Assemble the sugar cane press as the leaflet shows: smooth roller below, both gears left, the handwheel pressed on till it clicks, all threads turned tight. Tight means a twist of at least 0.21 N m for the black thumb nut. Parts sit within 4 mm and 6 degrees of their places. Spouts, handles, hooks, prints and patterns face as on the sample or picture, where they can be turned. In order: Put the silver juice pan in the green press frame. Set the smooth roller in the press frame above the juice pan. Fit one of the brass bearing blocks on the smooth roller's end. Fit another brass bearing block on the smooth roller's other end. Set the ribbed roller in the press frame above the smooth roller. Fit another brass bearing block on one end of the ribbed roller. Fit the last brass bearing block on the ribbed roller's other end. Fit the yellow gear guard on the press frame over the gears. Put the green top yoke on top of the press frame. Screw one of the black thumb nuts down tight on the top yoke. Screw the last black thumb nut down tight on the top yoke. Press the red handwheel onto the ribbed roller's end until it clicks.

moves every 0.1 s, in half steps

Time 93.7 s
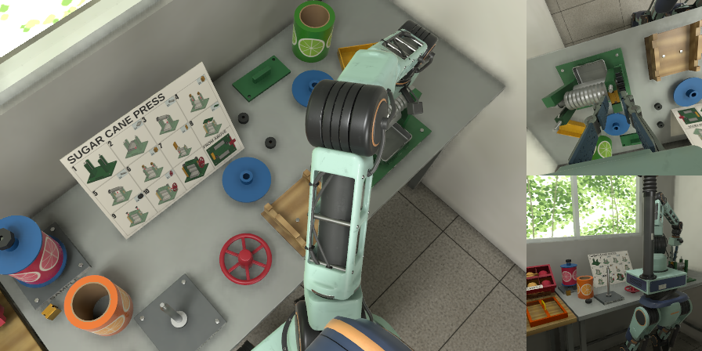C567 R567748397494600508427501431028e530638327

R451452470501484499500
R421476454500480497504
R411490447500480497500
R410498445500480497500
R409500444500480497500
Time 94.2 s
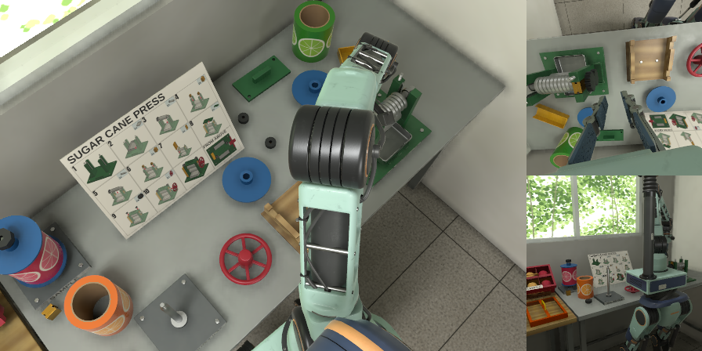C567 R548743385495600508440504420032e523627310

R409500444499480499500
R409500444500480500500
R407500445500480500500
R409500444500480497500
R411500447500480497500
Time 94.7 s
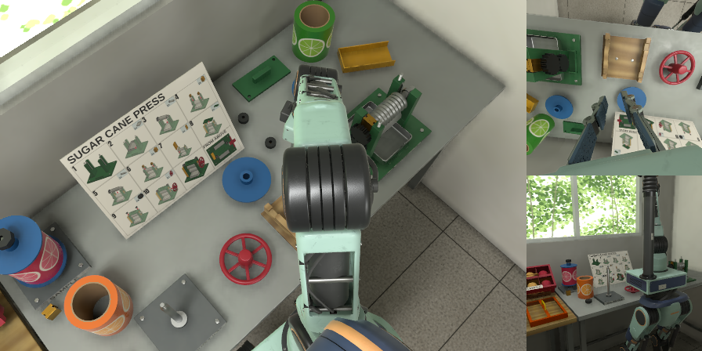C567 R520743368496600508458506410032e520620294

R410500445499480499500
R410500445500480500500
R407500445501480499500
R407498445500480497500
R410500445499480499500
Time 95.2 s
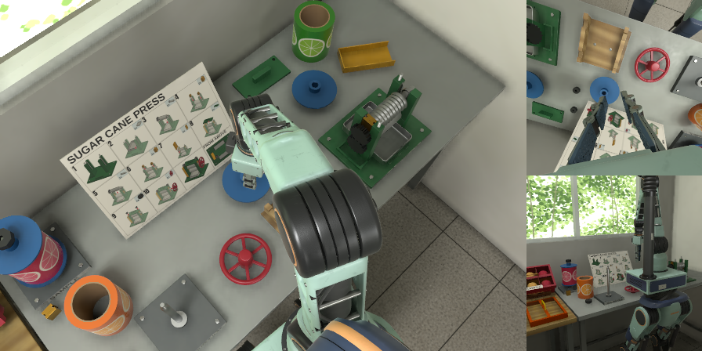C567 R494743353497600509476508403032e519618284

R410502445500480500500
R409500444500480500500
R410498445500480497500
R409500447501480499500
R409502447500480500500
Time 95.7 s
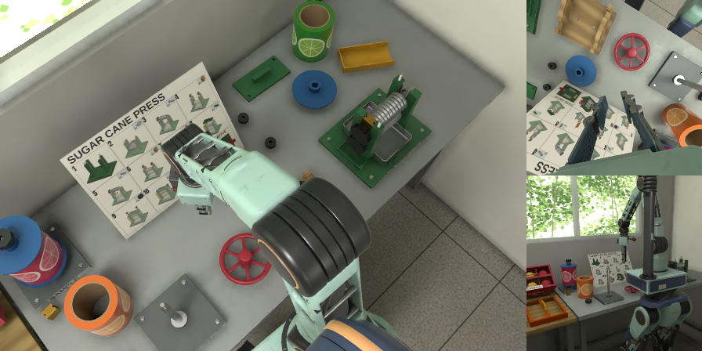C567 R469743338498600509495509401032e515617280

R409500444500480500500
R409500444500480500500
R409500444500480497500e458508494
R409502447500480497500e452512494
R407502445500480500500
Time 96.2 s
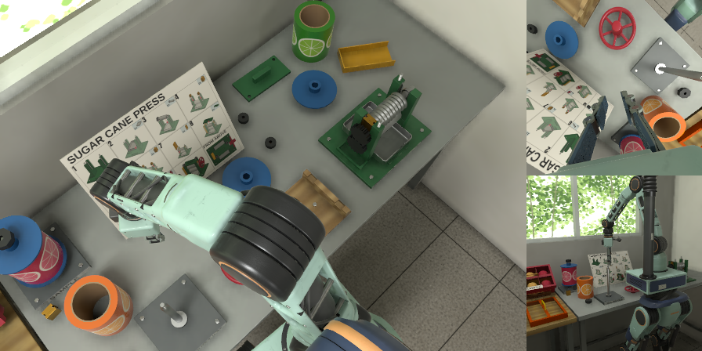C567 R444743323499600509514510401032e504620279

R410500445500480500500
R407500445500480500500
R409502444501480499500
R407500445501480499500
R410500445500480500500
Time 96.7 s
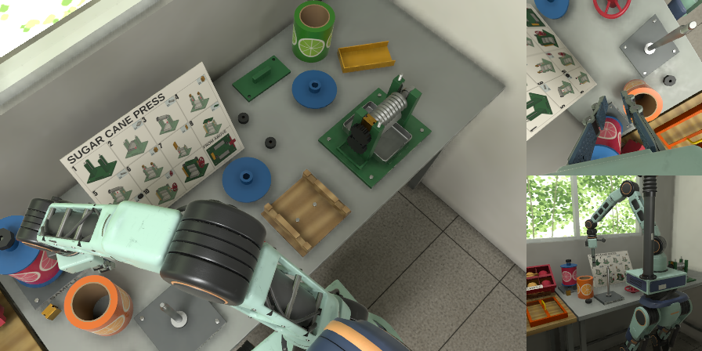C567 R418743307499599510533510406032e490625278

R410500445500480500500
R409502447501480499500
R409506447501480499500
R409514447500478500500
R410526448500476500500
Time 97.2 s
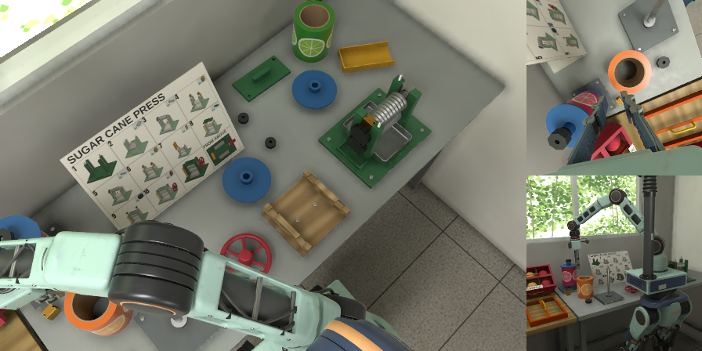C567 R393745292499599511551510415032e474636276

R418544457501474499500
R428564467501472499500e434566487
R441582477501472499500
R459594490501474499500
R475600497500476500500
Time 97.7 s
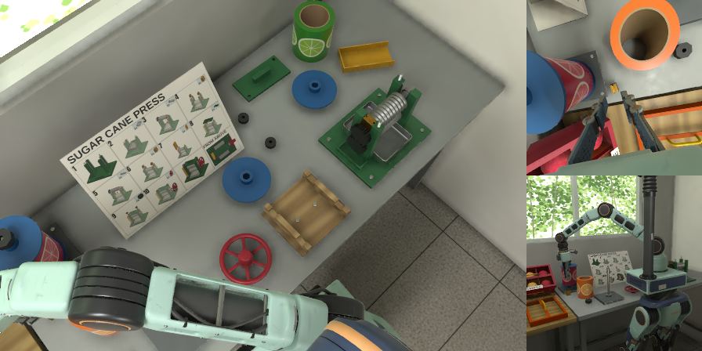C567 R377766285500599512571508430032e456655274

R486594506500480500500
R496572507501484501500
R499534504
hold
R501498501500500500500
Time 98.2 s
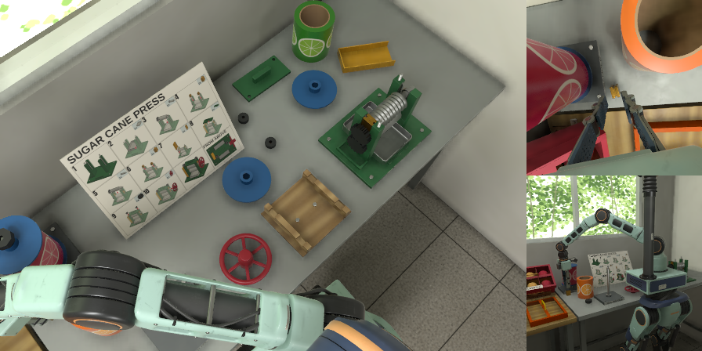C567 R375778286498599512577509437032e451663275

hold
hold
R501522501
R504544504
R503550506
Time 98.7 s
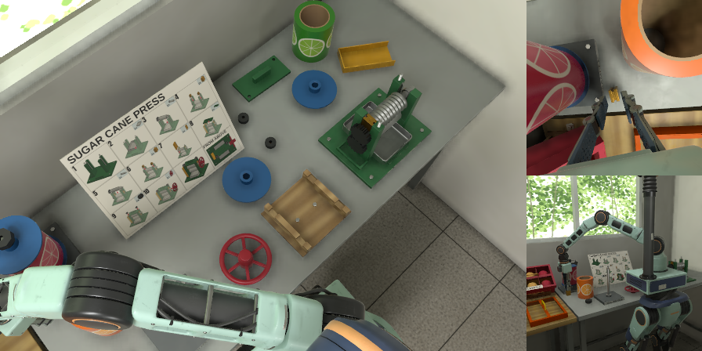C567 R376783286499599512578509437032e450665275

R501540504
R500526503
R500512503
hold
hold
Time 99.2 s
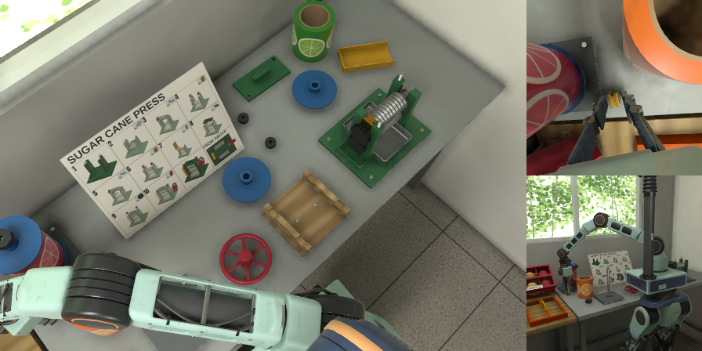C567 R376789287499599512578509437032e448669276

hold
R499500499500500500478
hold
hold
hold
hold
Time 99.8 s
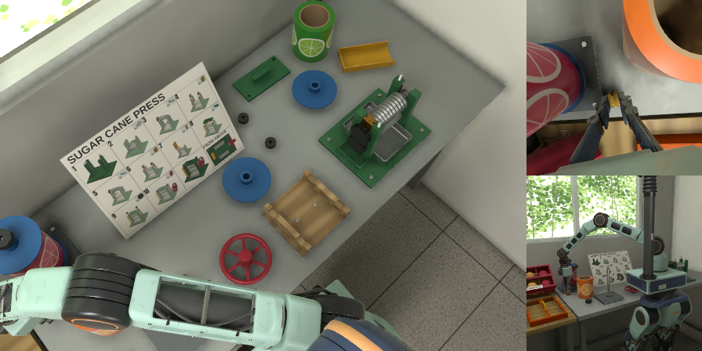C567 R376789287499599512577509437020e448669276

hold
R500480500500502500500
R500446500500510500500
R501414501500518500500
R503396503500526500500
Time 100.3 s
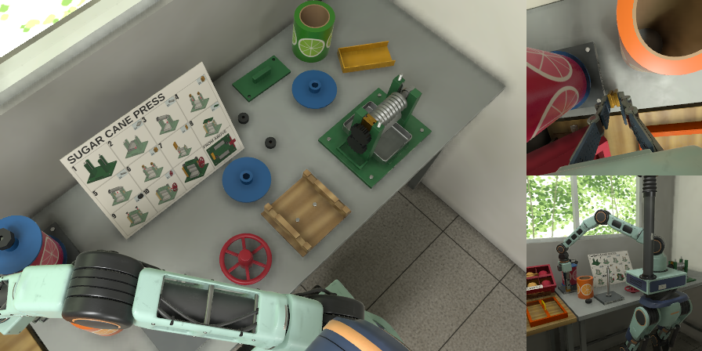C567 R376779287499599512573509432019e451663275

R511394506500530500500
R520392512500534500500
R534400517500536500500
R546412524500536497500
R562426532500536497500
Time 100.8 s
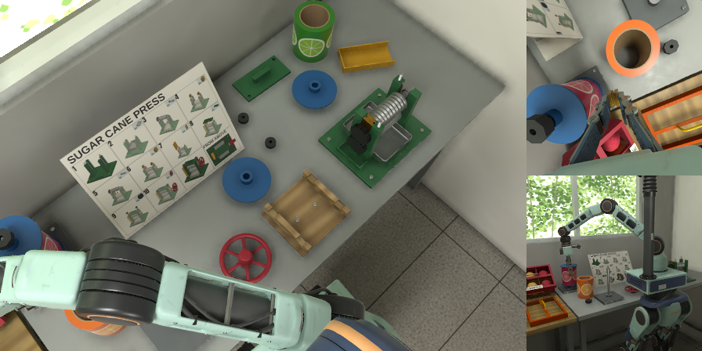C567 R384751291503599511548509412019e461647274

R575438539501536499500
R584452543500534500500
R591466548499534499500
R594478548500532497500
R596482549500530497500
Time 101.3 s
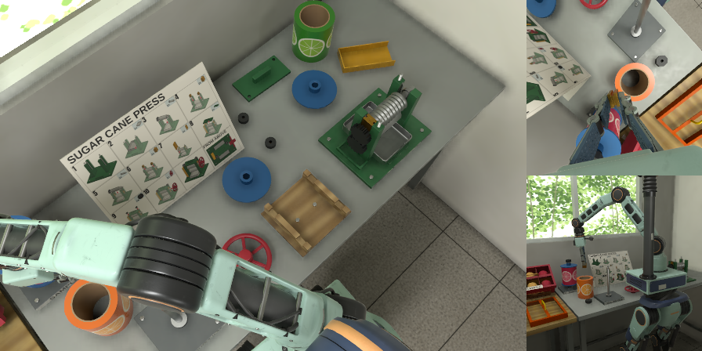C567 R407740303506599510517508402019e479632277

R594484548501528499500e555464499
R596486549501530499500e554468498
R593486546500530497500
R596484549500530497500
R596484549500528500500
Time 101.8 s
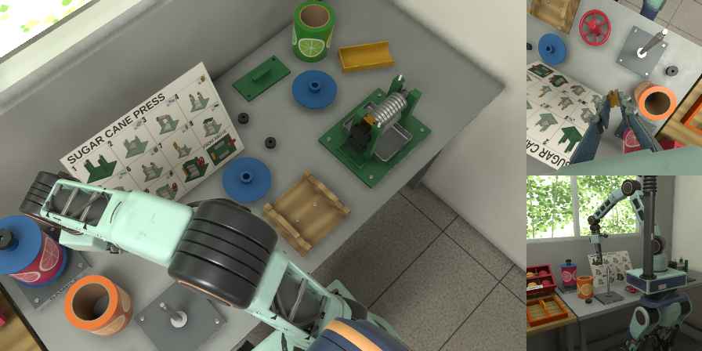C567 R433736316509599507489508401019e495623277

R596484549500528500500
R594484548500528497500
R596486549500530497500
R594486548500530497500
R596484549501528499500
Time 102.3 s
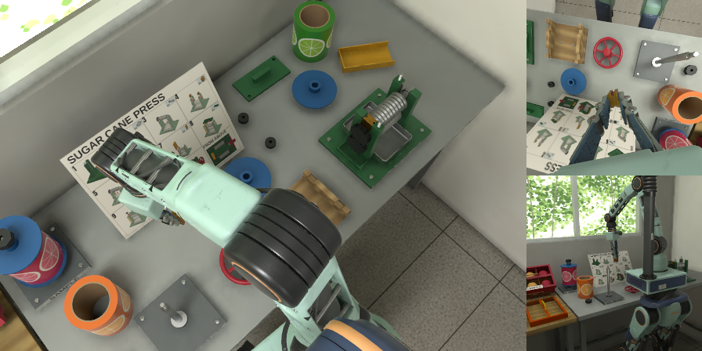C567 R460732330511599504462508408019e509618278

R594484548501528499500
R594486548501528499500
R594486548500528497500
R596484549500530497500
R584494543500528500500
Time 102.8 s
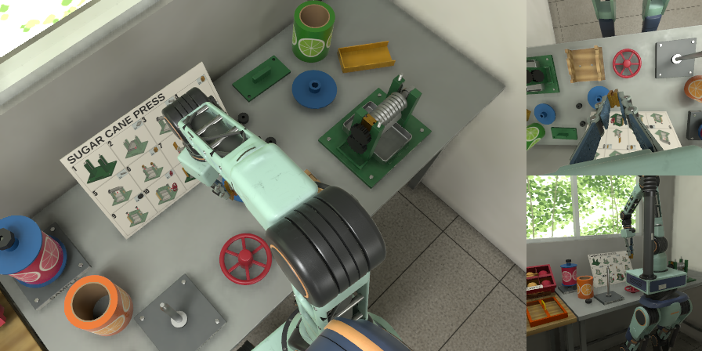C567 R486729343512599501438508422019e519616278

R568512535500526500500
R542518523500520497500
R515508510
hold
hold
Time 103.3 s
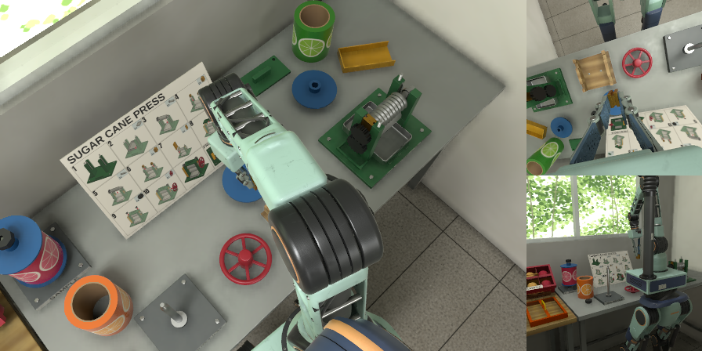C567 R497731348512599499427508432019e518617280

hold
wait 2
B500499500
B500496500
B500493500
B500490500
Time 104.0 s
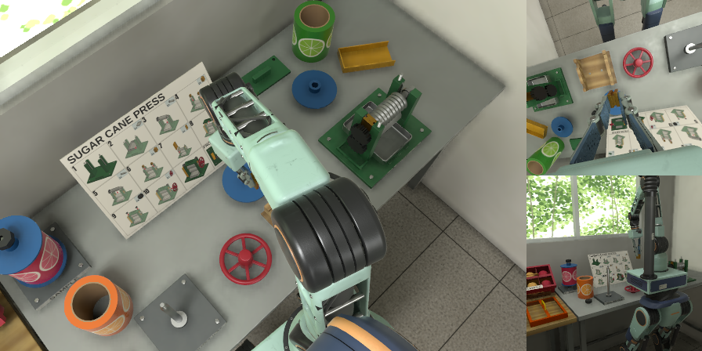C567 R497731349512599499428508432019e520617281

B500488500
B499485500
B499483500
B499480500
B500478500
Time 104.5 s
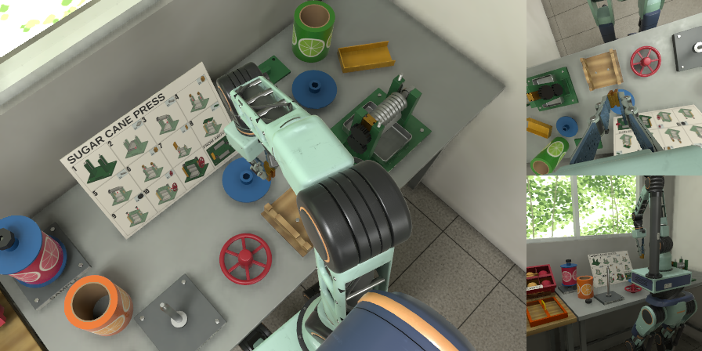C567 R505731354512599499428508432019e527617286

B500476500
B499474501
B499471501
B499469500
B499468500
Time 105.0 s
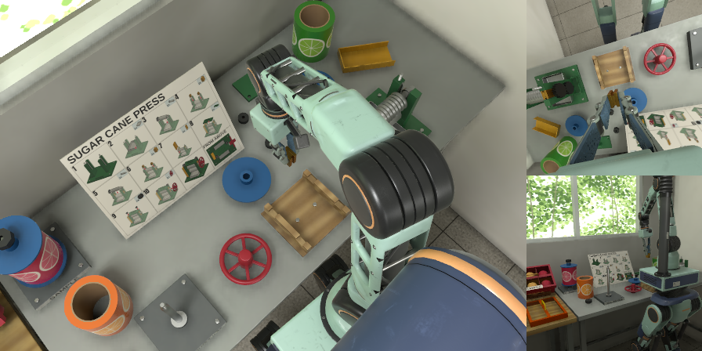C567 R515731362512599499428508431019e539617295

B499467500
B499466500
B499464500
B499462500
B499462500
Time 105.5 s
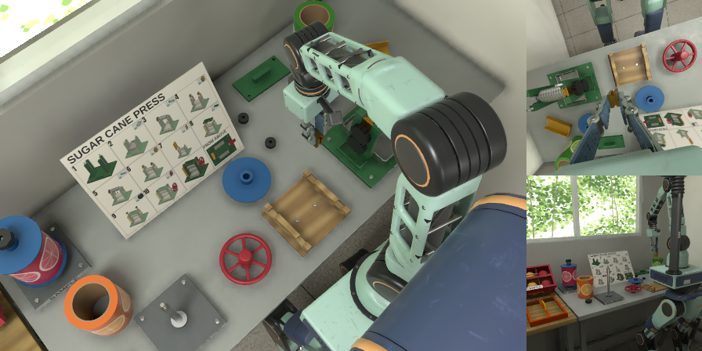C567 R532731375512599499428508431019e554617307

B499462501
B499461501
B499460500
B499461500
B499461500
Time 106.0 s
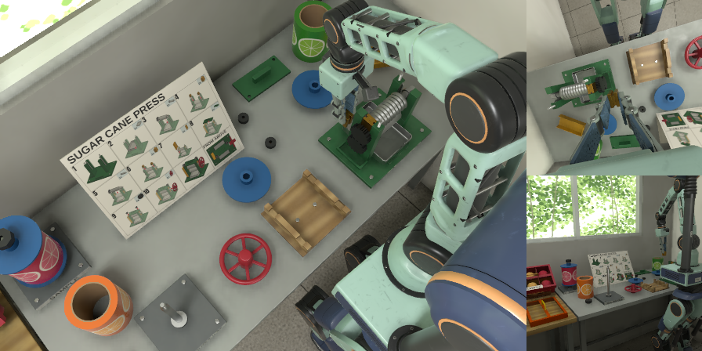C567 R549731388512599499428508431019e571617320

B499461500
B499462500
B499463501
B499463501
B499465500
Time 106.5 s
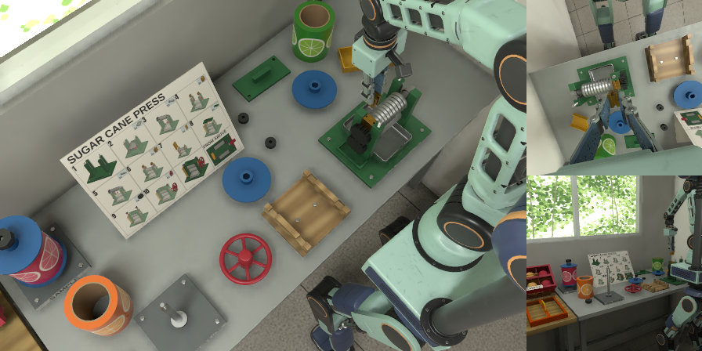C567 R565731401512599499428508431019e588617333

B499466500
B500467500
B500469500
B499471500
B499473500
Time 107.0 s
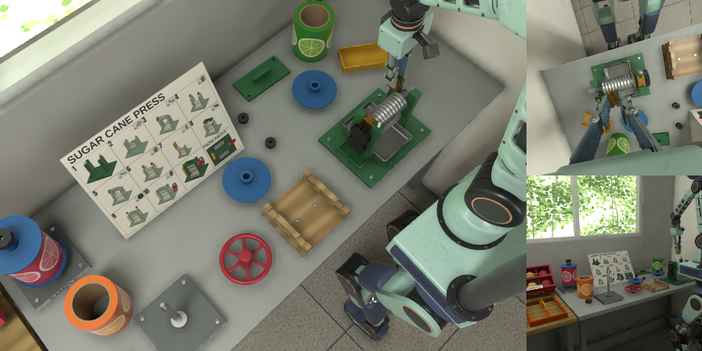C567 R579731412512599499428508431019e602617344

B499475500
B499477500
B500480500
B500483500
B500485501
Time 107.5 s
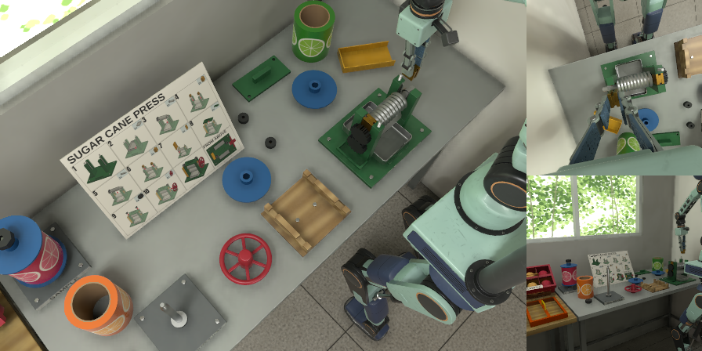C567 R589731419512599499428508431019e611617351

B499487501
B499490500
B500492500
B500495500
hold
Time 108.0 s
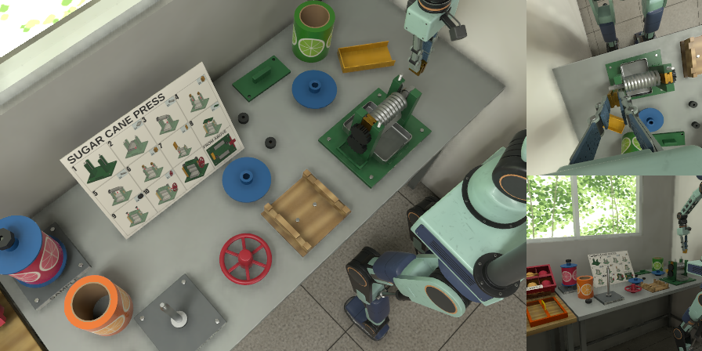C567 R593731423512599499428508431019e615617354

hold
hold
hold
R499520493
R497542489
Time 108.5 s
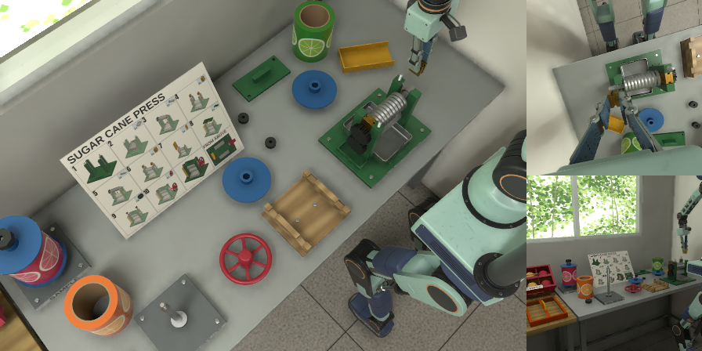C567 R593733422512599499428508431019e615617355

R496552487501502499500
R495546489
R497526491
R500506497
hold
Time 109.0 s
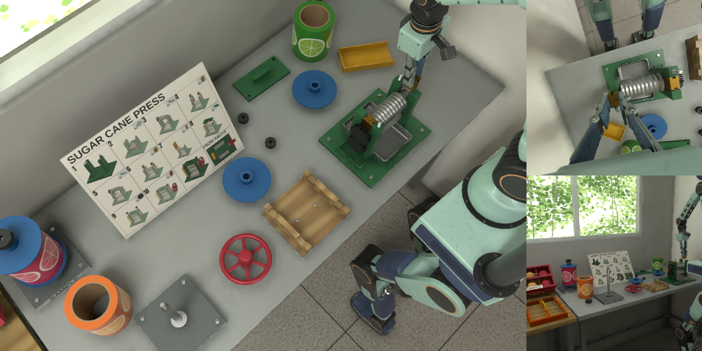C567 R592742419513599499427509432019e611618357

hold
R499500501
R499502504501500501500
R496504507503500503500
R497506506
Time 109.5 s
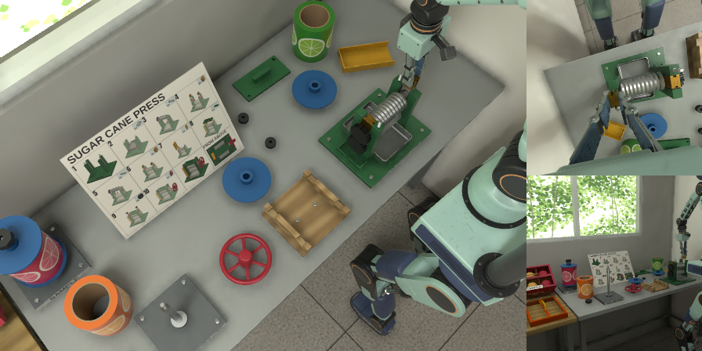C567 R592743420512599501427509432019e610618358

R499508501
R500510500
R500510500
R500508500
R501510499
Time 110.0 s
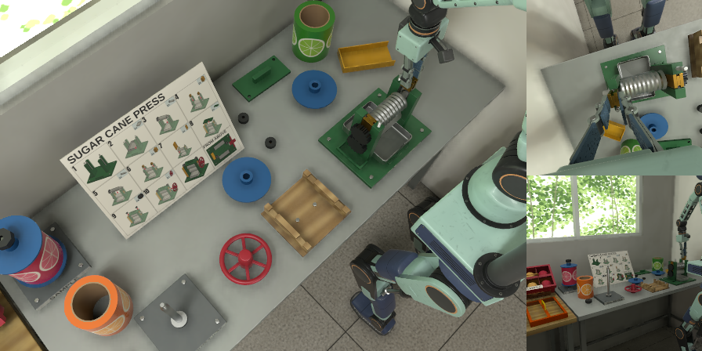C567 R591746421511599501427509432019e609619359

R500498500
hold
R500494500
hold
hold
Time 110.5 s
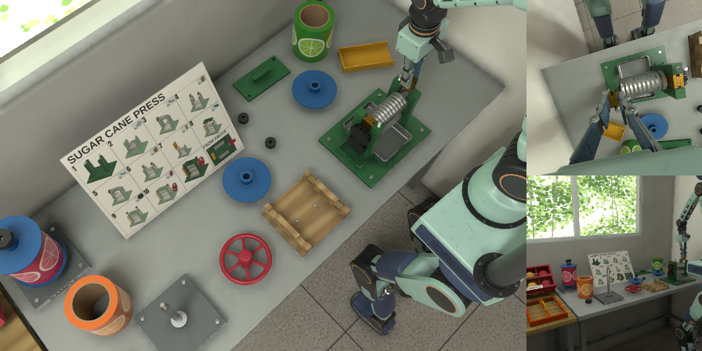C567 R591746421512599501427509432019e609619359

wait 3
R499498499
R499500499
R500504500
R500508500
R500508500
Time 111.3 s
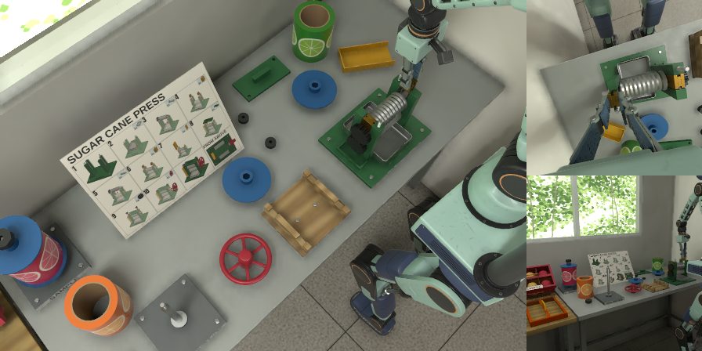C567 R591747421512599501427509432019e608619360

R500508500
R500510500
R500510500
R500510500
R500510500
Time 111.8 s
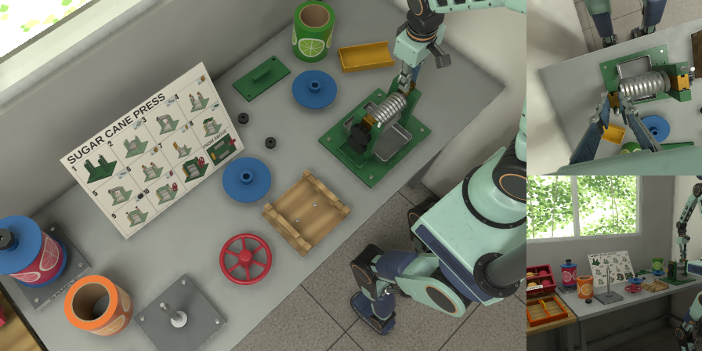C567 R591750421512599501427509432019e606620361

R500510500
R500510500
R501510499
R501510499
R500508500
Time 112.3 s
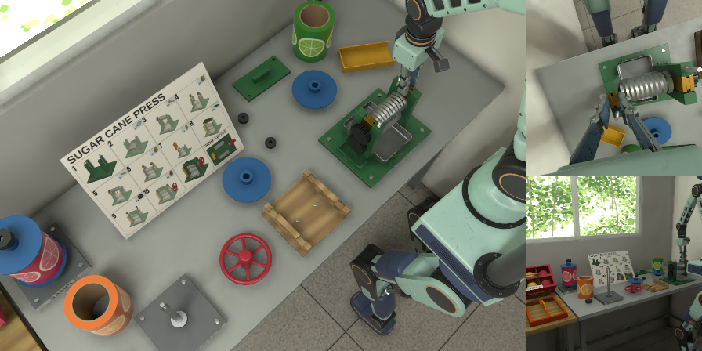C567 R591753421512599501427509432019e605621363

R500508500
R500510500
R500508500
R500498500
hold
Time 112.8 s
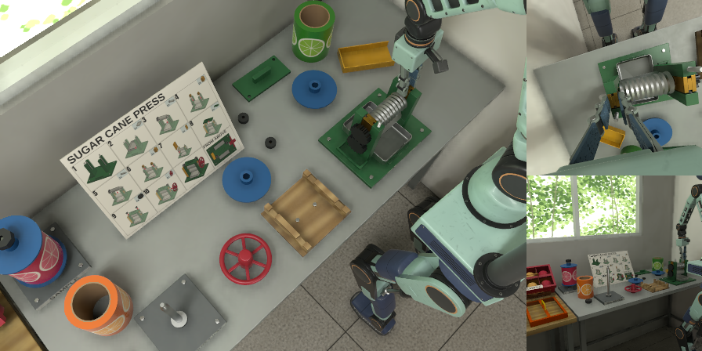C567 R591754421512599501427509432019e604621364

hold
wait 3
R500500500500500500510
R500500500500500500508
hold
hold
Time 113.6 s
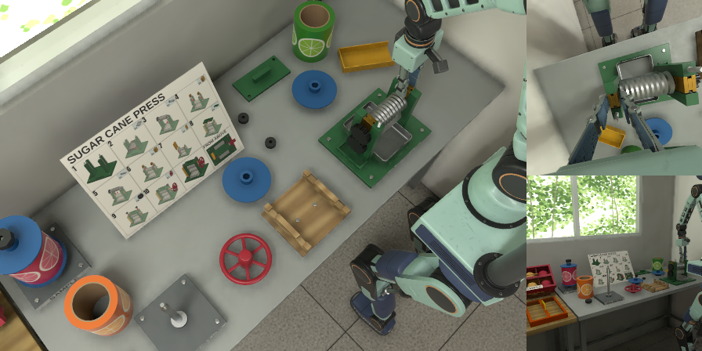C567 R591754421512599501427509432028e604621364

R500490500500498500500
R500458500500496500500
R499428504499490499500
R494416511496478496500
R485424525494468494540
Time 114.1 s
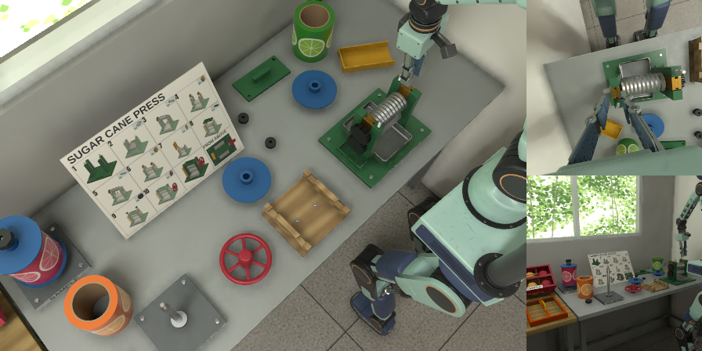C567 R591741422513599501434509425028e611618358

R477456542494464494540
R468494556493464493540
R459530570493464493540
R455552577494466494540
R458562577496470496529
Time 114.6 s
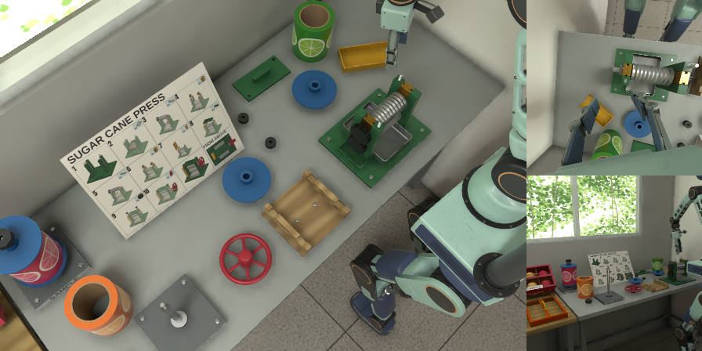C567 R582741438519598500463507407077e598625370

R458566577497472497500
R456568576497472497500
R458570577497470497500
R458568577497472497500
R458570574497472497500
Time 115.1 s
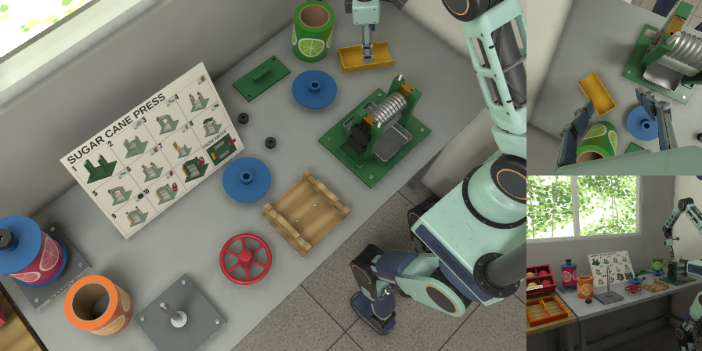C567 R570759459523597501489503401092e584644391

R465576570497470497500
R474582562499470499500
R489586544499470499500
R502578525499476499500e485552525
R504544510500486500500
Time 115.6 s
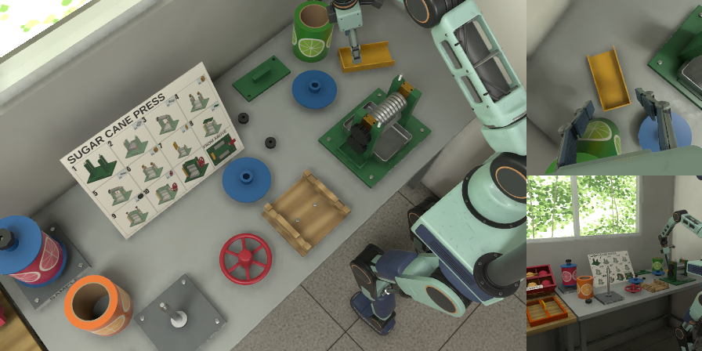C567 R565778472526597503514499401092e578664405

R500512503
R500498500
hold
R503508500
R507528502
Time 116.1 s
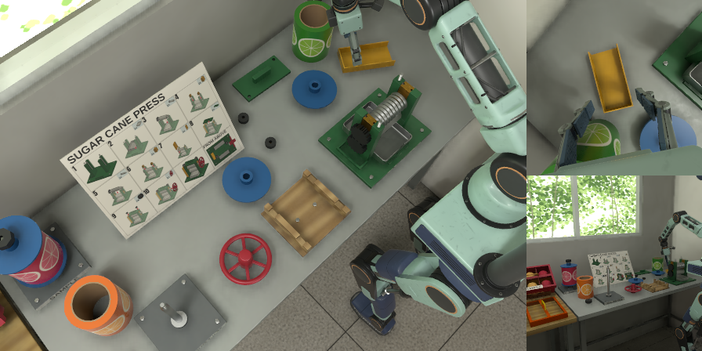C567 R565782473525597504518500402092e578665405

R513546502
R513550502
R510540502
R506524500
R503510500
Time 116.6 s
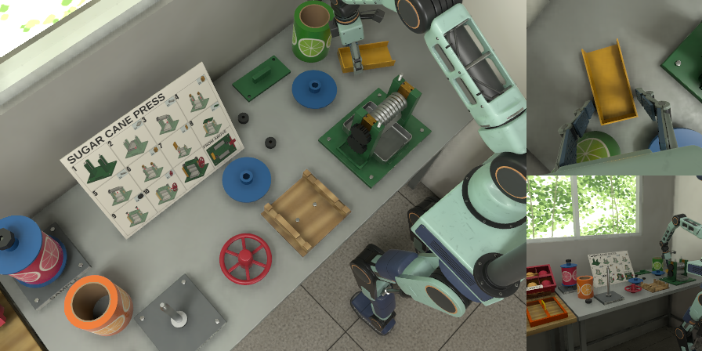C567 R568793474525597504518500402092e577671408

hold
hold
R500500500501500499477
hold
hold
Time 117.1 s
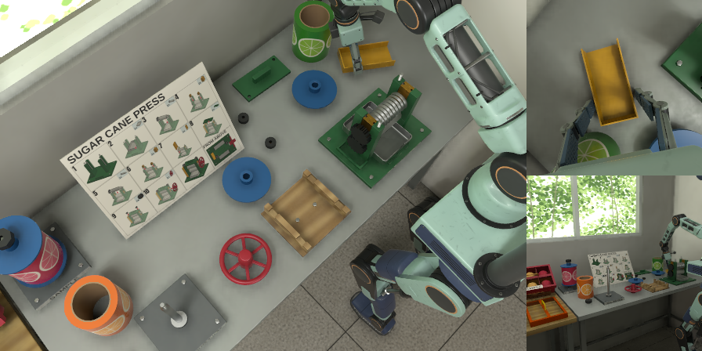C567 R568793474526596505518500402083e577671408

hold
hold
hold
R500500500499500501493
R500480500497500506504
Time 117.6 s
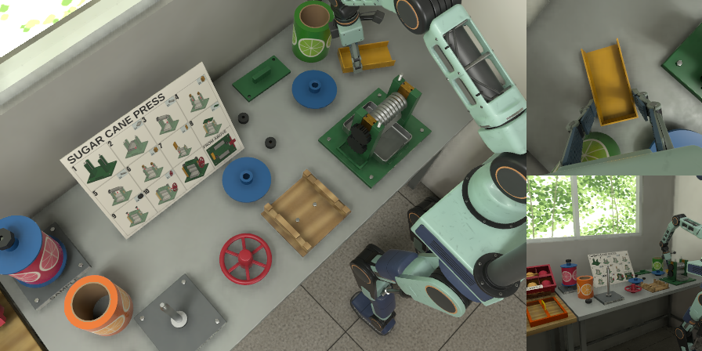C567 R568793474526597505518500402074e577671408

R499450499494498511500
R492430491491494520500
R483428480485492528500
R472434468484490532500
R463444456482490534500
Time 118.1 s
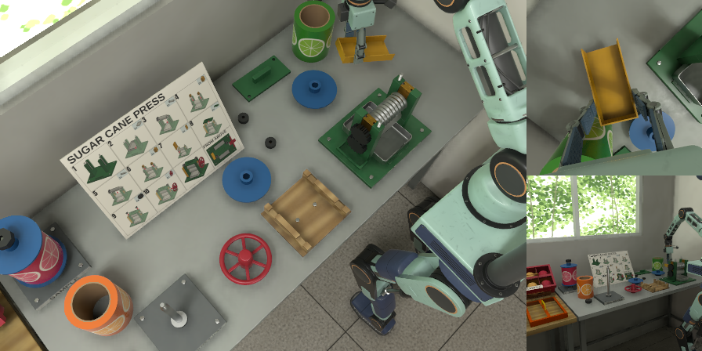C567 R565777470505600496524495403074e591656407

R456456443481490532500
R452462436481490532500
R449464433484490532500
R447462434484490532500
R447462431482490534500
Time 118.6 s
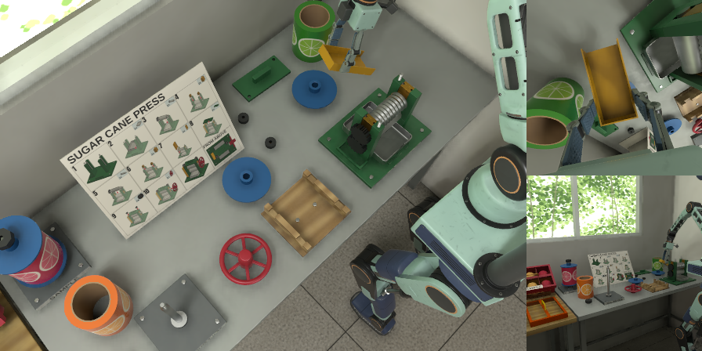C567 R553767454479596482535490407074e604647406

R449464433482490534500e535490502
R449464433482490534500e532494505
R447462434482490534500e531500509
R450464434482488534500
R452466436482490534500
